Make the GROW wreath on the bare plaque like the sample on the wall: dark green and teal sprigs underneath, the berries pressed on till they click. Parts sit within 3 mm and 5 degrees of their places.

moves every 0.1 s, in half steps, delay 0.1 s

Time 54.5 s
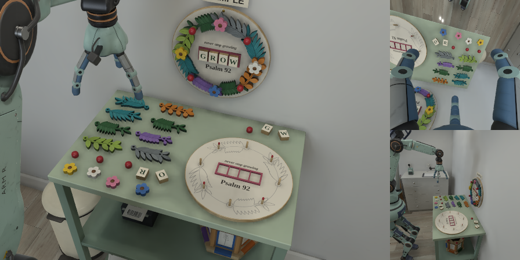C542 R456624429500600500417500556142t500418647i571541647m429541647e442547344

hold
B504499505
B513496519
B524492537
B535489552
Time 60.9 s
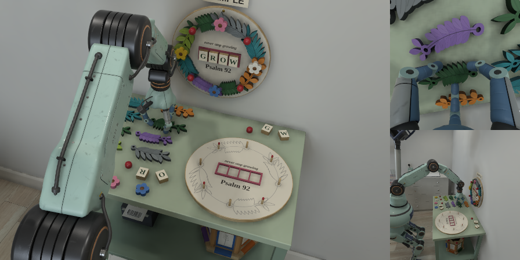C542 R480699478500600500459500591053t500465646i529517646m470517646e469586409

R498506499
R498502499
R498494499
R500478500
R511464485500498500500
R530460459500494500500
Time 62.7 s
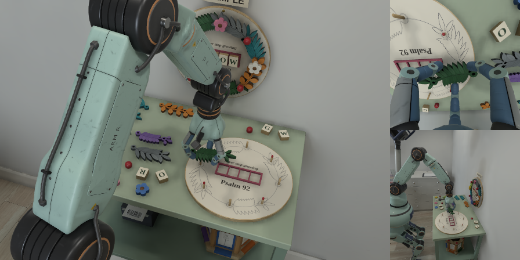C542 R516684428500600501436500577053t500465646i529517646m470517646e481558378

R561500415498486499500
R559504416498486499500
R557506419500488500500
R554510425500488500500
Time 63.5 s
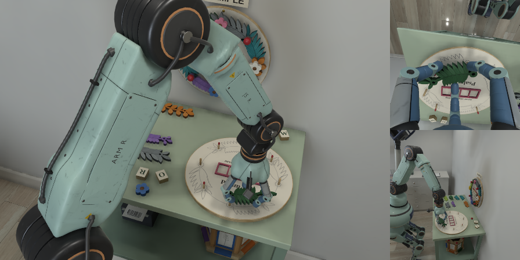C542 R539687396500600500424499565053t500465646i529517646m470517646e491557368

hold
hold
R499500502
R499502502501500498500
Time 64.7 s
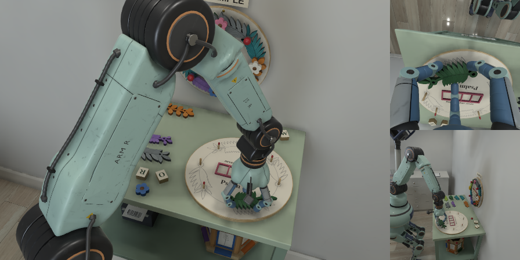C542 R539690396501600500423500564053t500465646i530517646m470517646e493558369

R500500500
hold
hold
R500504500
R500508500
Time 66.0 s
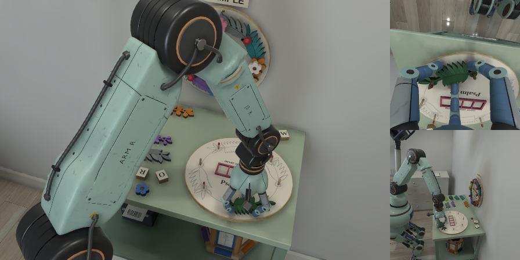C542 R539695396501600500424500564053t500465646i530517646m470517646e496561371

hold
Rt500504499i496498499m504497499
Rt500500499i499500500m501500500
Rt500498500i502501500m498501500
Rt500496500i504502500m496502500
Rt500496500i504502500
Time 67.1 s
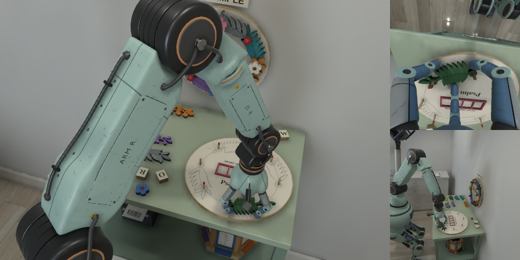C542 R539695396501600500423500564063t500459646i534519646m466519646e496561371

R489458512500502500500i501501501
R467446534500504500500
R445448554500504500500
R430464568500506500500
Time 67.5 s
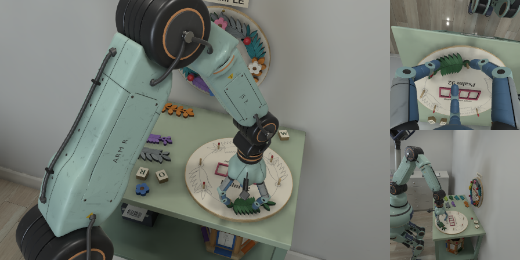C542 R536687400501600500424500566065t500459646i536520647m465520646e489556369

R422476578499508502500
R419486579499506502500
R421492580502506501500
R419496579502508501500
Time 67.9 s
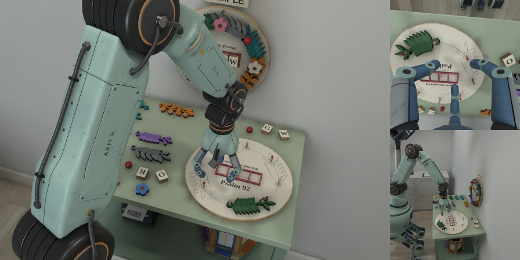C542 R519681416501600499428501569065t500459646i536521647m465520646e480554371

R418498580501508503500
R420502581501506503500
R420504581502506501500
R421506580502506501500
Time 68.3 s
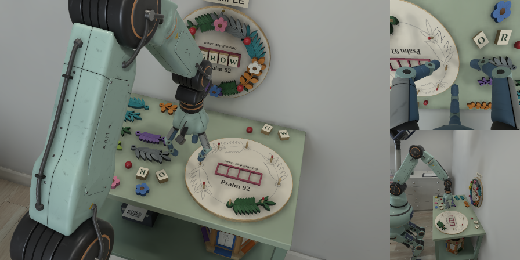C542 R501680433501600499432501573065t500459646i536521647m465520646e474556378

R419506579502506501500
R421508580502506501500
R419510579501508503500
R420512577501508503500
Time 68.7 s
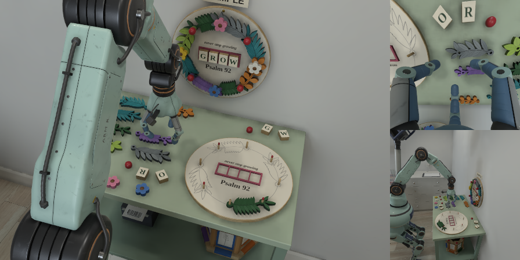C542 R483682451501600500435501576065t500459646i536521647m465520646e468561387

R418512580502506501500
R421514580502506501500
R421516580502506501500
R421518580502506501500
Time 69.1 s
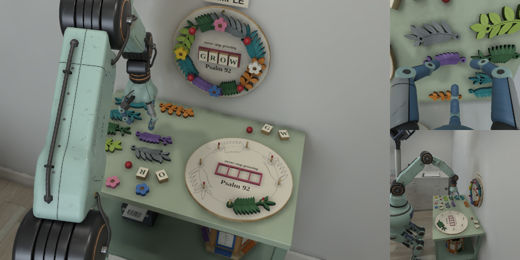C542 R465684468501600499440501580065t500459646i536521647m465520646e461570398

R423522576502506501500
R429524570502506501500
R443526557502506501500
R463526537
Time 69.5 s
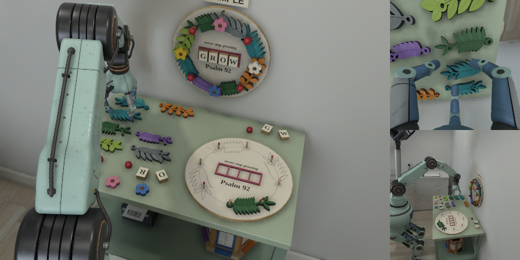C542 R448689484501600499443501582065t500459646i536521647m465520646e453584409

R483518518
R494508506
hold
hold
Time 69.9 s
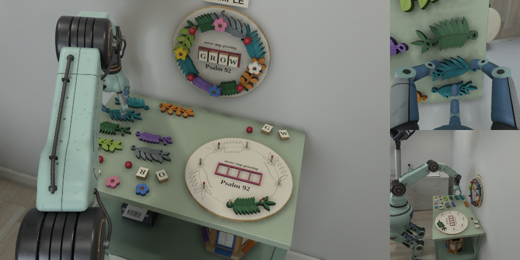C542 R443693490500600500445500583065t500459646i536521647m465520646e450590413

hold
R501514498
R501528498
R500532500
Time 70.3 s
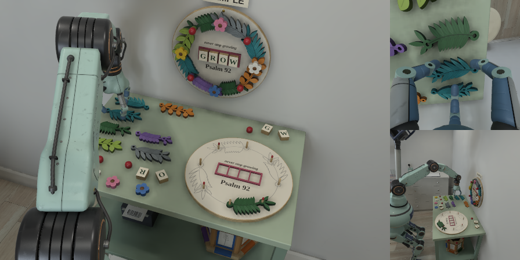C542 R443695489500600500445500583065t500459646i536521647m465520646e450591413

R500524500
R500514500
hold
hold
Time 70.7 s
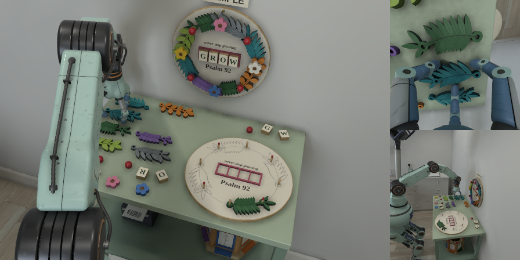C542 R442699490500600500445500583065t500459646i536520646m465520646e450593414

Rt500511500i490495500m509495500
R501506498t500503500i496498500m504498500
Rt500506499i491495498m508496498
Rt500507498i488493497m510494497
hold
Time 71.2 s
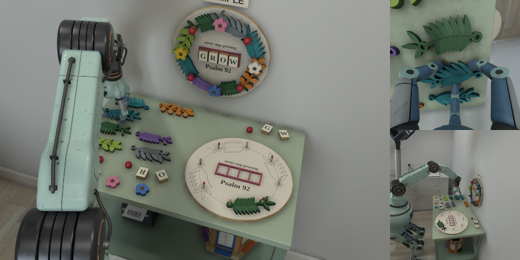C542 R442699489499600500445499583056t500464646i533519646m470518646e451593414

hold
Rm509495498
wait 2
R502500501
R502492501
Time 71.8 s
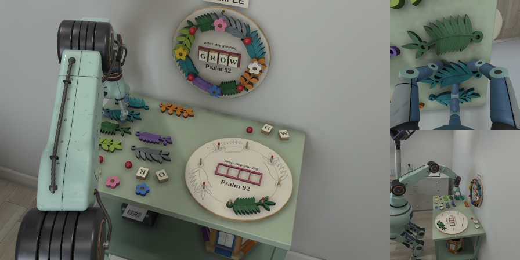C542 R443699489500600500445500583052t500465646i530517646m471516646e450593414

R501478498500502500500
R512466486500508500500
R532458467500516500500
R551460450500526500500
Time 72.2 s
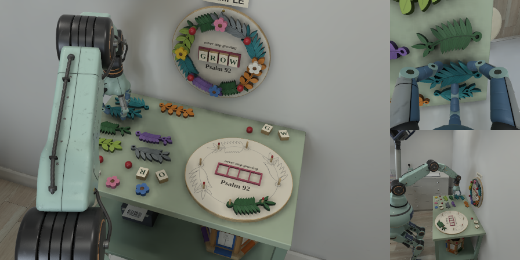C542 R445694487500600500448500586052t500466646i530517646m471516646e451590412

R561468436500534500500
R566476431500534500500
R566482431498534499500
R568486432498536499500
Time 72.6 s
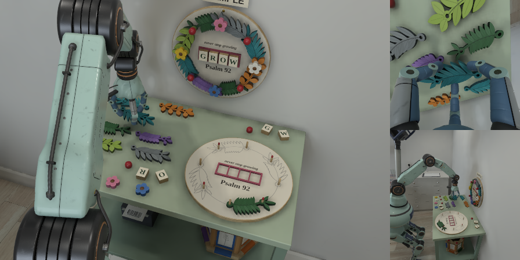C542 R458687474500600501471499596052t500466646i530517646m471516646e458575403

R569488431498538499500
R566490431498536499500
R566492431500534500500
R569492431500536500500
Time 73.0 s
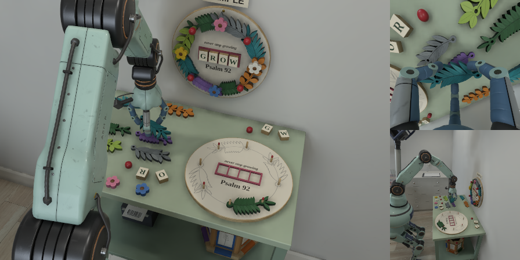C542 R473685459500600500498500600052t500466646i530517646m471516646e464566394

R569494431497536501500
R566496431497536501500
R568498432498536499500
R569500431498536499500
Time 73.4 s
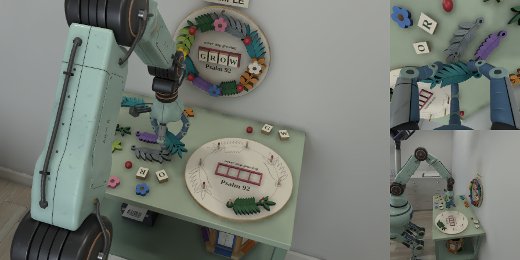C542 R489683443500600500526500597052t500466646i530517646m471516646e470560385

R566502431500534500500
R564504435501534498500
R559510439498532499500
R547514453498524499500
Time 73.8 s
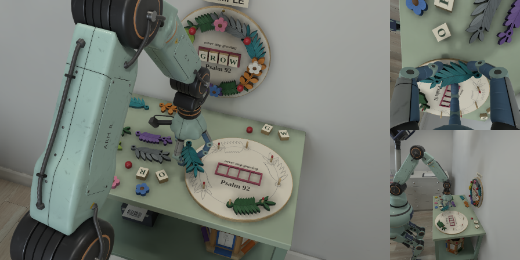C542 R503684429500600501551500586052t500466646i530517646m471516646e475556378

R529520473498516499500
R512516486
R505508496
R501502498
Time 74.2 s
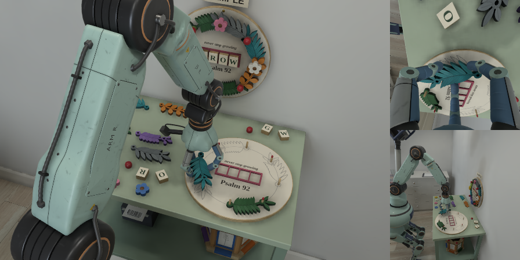C542 R509687423500600500559501581052t500466646i530517646m471516646e479557377

hold
hold
R498502499
R497504496
R499506497
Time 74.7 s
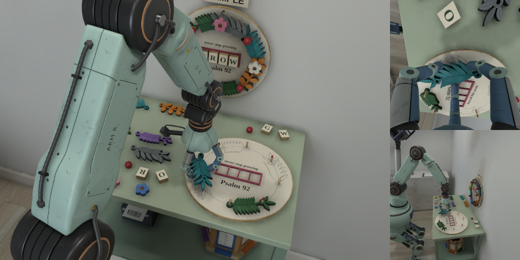C542 R509688423500600499559500581052t500466646i530517646m471516646e479557378

R500506500
R500508500
R500508500
R500506500
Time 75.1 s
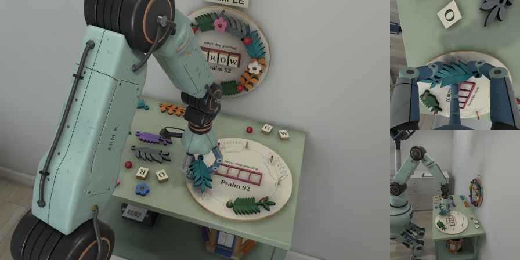C542 R509690422500600499559501581052t500466646i530517646m471516646e479558378

R500504500
R500504500
hold
hold
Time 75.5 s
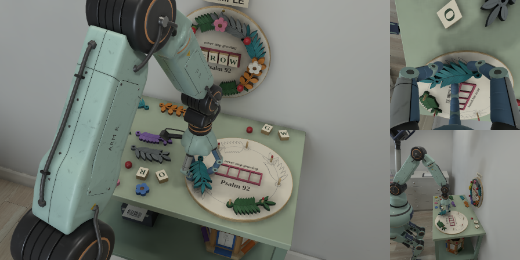C542 R509691422500600499559501581052t500466646i530517646m471516646e480558379

Ri491496498m510496497
hold
R500502500
R500508500
R500512500
R500514500
R500516500
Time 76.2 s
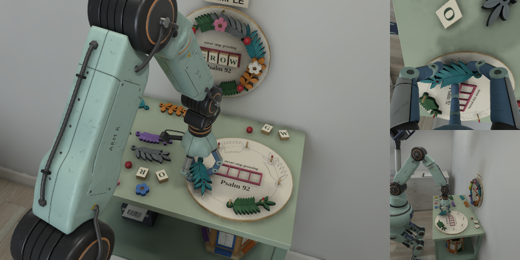C542 R509692422500600499559500581052t500466646i530517646m471517646e480559380

R500514500
R500510500
R500508500
hold
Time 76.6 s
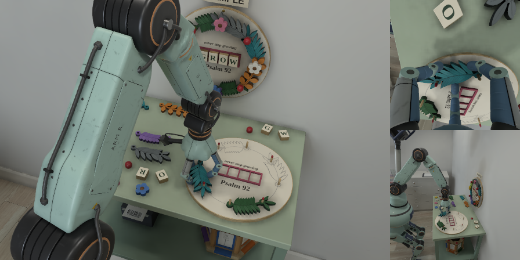C542 R509695422500600499559500581052t500466646i530517646m471517646e481560381

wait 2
Rt500503499i495498499m505497499
Rt500499500i499500500m501500500
Rt500498500i502501500m498501500
Rt500496500i504502500m497502500
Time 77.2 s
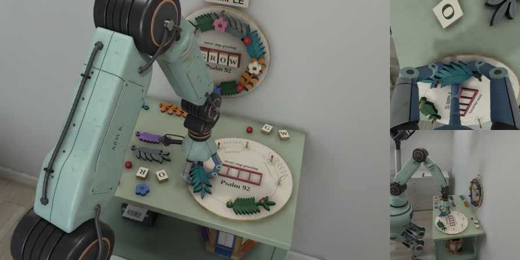C542 R509695422500600499559500581053t500465646i531518646m470517646e481561382

Rm497502500
Ri502501500
Rm498501500
Rt500499500m498501500
R498490499i501501500
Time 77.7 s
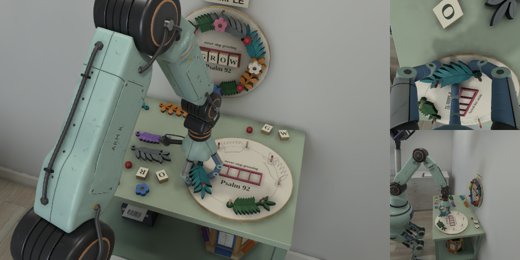C542 R509695422500600499559500581061t500461646i534519646m467519646e481561382

R497474501501498498500
R478466515501490498500
R447470537500478500500
R424476554499466502500t500499500
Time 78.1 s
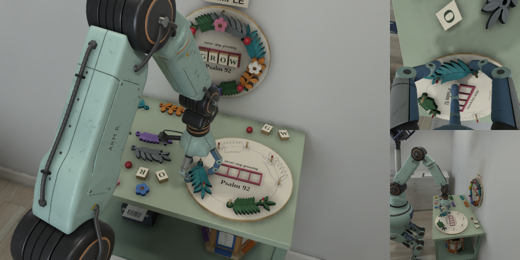C542 R507691424501600500556500583063t500461646i535520646m466520646e479558379

R411484565499460502500t500499501
R407492565500460500500
R403494567502458501500
R406496566501458503500
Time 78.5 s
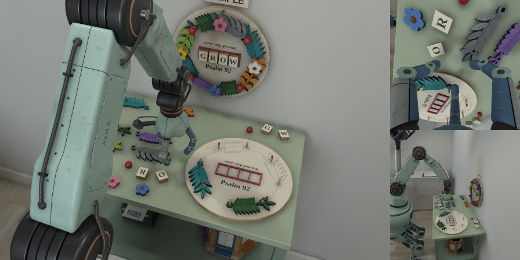C542 R488687436501600499531500595064t500460647i535520646m466520646e470558383

R407498565499458502500
R406502566500458500500
R406502566502458501500
R403504567501458503500
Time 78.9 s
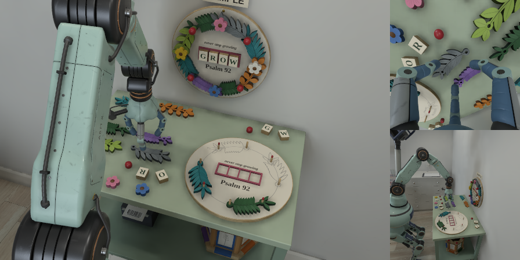C542 R467687451501600499499501600064t500460647i535520646m466520646e462562390

R407508565501460503500
R409512564502460501500
R414516560502462501500
R431520549502470501500
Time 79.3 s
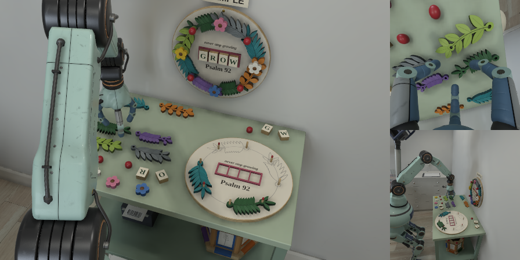C542 R446688465501600500468501595064t500460647i535520646m466520646e453570399

R456524533502480501500
R479518513500490500500
R494508503
hold
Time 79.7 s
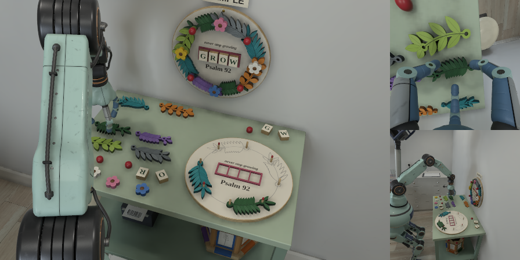C542 R435693472501600500453501588064t500460647i535520646m466520646e448577404

R502500501502500501500
hold
R500500500
R500508500
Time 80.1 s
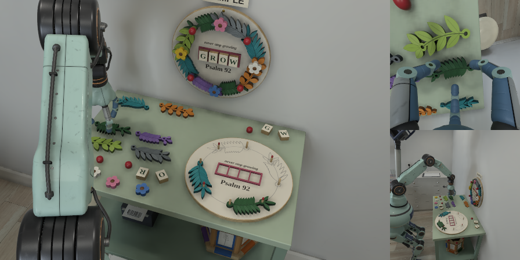C542 R435693473500600500452500588064t500460647i535520646m466520646e448577404

R500522500
R500530500
R500528500
R500520500
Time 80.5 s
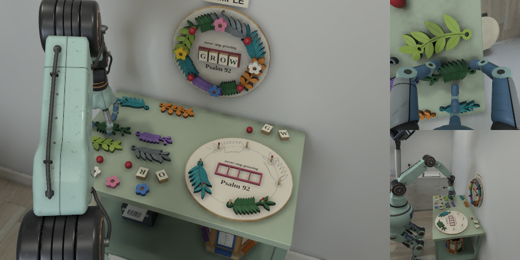C542 R435697473500600500452500588064t500460647i535520646m466520646e448579406

hold
Ri500500501
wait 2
Rt500510500i491495501m504498501
hold
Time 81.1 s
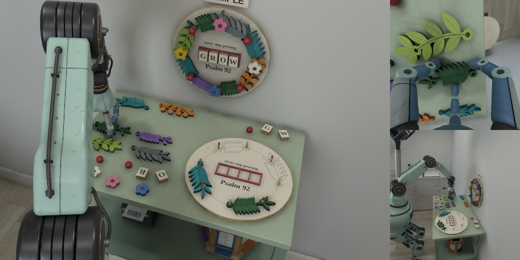C542 R435699473500600500452500588064t500459647i535520646m466520646e448580407

Rt500506500i496498500m504498500
Ri495497500m500499500
R503508499t500503499i497498499m503498499
Rt500507498i492496498m507495498
Rt500510497i488493496m512493496
Rt500510497m512492496
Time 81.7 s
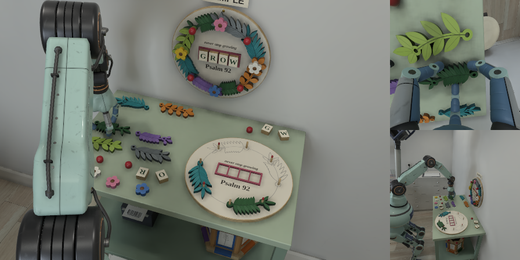C542 R435699473500600500452500588053t500468646i530517646m469519646e448580407

Rm511492497
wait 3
R502504501
R502502501
R502494501
R503480499500502500500
R511470497500508500500
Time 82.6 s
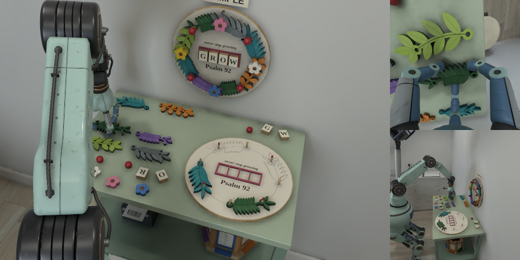C542 R435698473500600500453500588052t500468646i530517646m469519646e448580406

R525468493500520500500
R536472493500528500500
R543480492500532500500
R545484493500536500500
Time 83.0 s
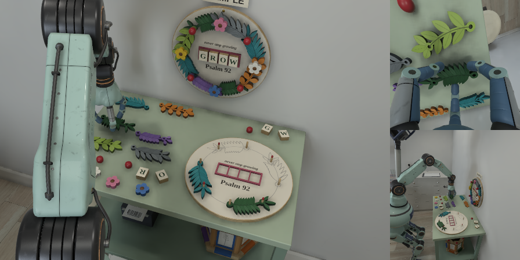C542 R441691471500600500467500595052t500468646i530517646m469518646e450576403

R546488491500536500500
R548488492500536500500
R548490492500536500500
R546492491498536499500
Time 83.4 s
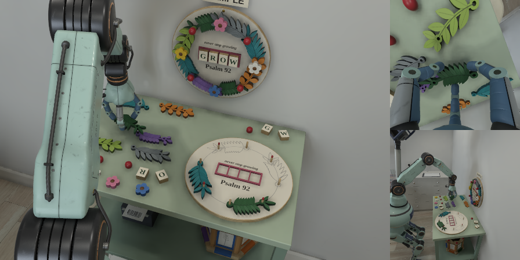C542 R452688470500600500495500600052t500468646i530517646m469518646e455573401

R546490491498536499500
R546492491500536500500
R546494491500536500500
R546494491500536500500
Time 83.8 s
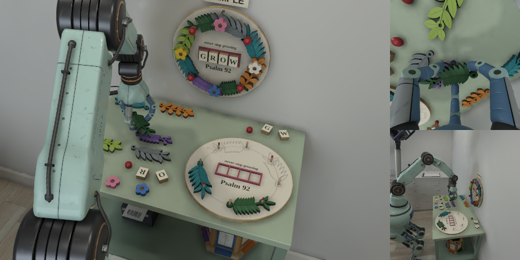C542 R462687468500600500523500597052t500468646i530517646m469518646e460571399

R546494491500536500500
R546494491500534500500
R546494491501536498500
R546496491501536498500
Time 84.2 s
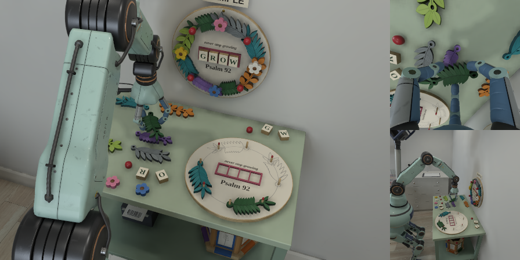C542 R472685466500600500548500588052t500468646i530517646m469518646e464570398

R546496491500534500500
R546496491500536500500
R546496491500536500500
R546496491500536500500i490494498m511491497
